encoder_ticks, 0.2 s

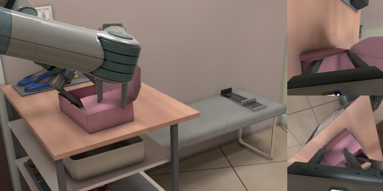R joints 71 21 -87 97 75 -69 27, 586 38 843, 4 33 -94, -74 64 20, 73. L joints 78 46 -123 124 17 -79 30, 572 288 795, 62 19 -76, 73 23 65, 98. Torso joints 731. Base. Camera 178 -1142 1331, 38 85 -36, 90 -42 -5
2850,2292,1057,3148,2896,1268,2352,73,2938,2575,653,3463,2245,1153,2385,98,731,0,0,2048

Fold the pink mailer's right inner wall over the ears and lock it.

2835,2271,1037,3146,2831,1271,2414,82,2938,2577,653,3453,2264,1175,2378,97,730,0,0,2048
